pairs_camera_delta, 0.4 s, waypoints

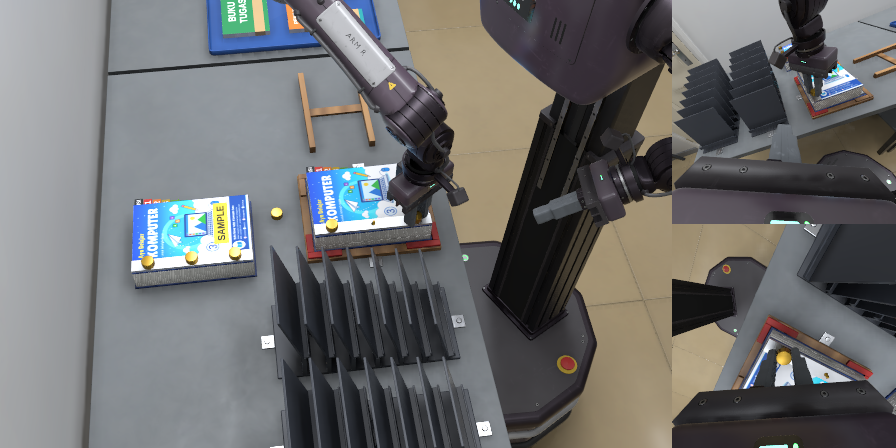R 142 -16 1451, 0 58 82, -75 53 -38, 20. L 332 -15 1318, -86 36 36, 12 -55 83, 0. Base. Camera 1252, 0 -58 -82

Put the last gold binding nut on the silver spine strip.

R: position x=+0 y=+0 z=+0 rotation rx=+0.0 ry=+27.7 rz=+39.0 grip=-20 | L: position x=+0 y=+0 z=+0 | base forward=+0 left=+0 turn_left=+0.0
